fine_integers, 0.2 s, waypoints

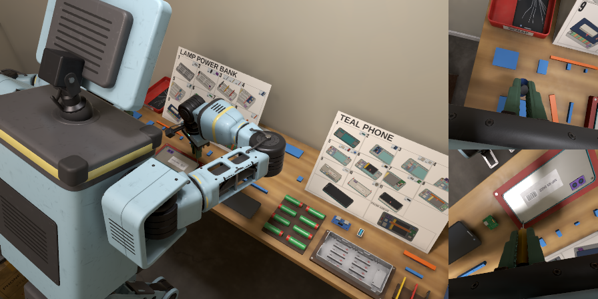R 424 -34 86, 0 1 -100, 34 94 1, 13. L 434 318 87, 43 0 -90, 0 -100 0, 10. Base. Camera -218 -632 1075, 54 40 -75, 59 -81 -1
42412,-3369,8606,5497,30926,180,1321,43367,31828,8677,-30610,-39,-6973,1020,0,0,0

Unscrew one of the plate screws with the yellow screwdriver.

42449,-3264,8497,-2420,31309,175,6,43382,31804,8635,-30615,-36,-6956,18,7,9,3
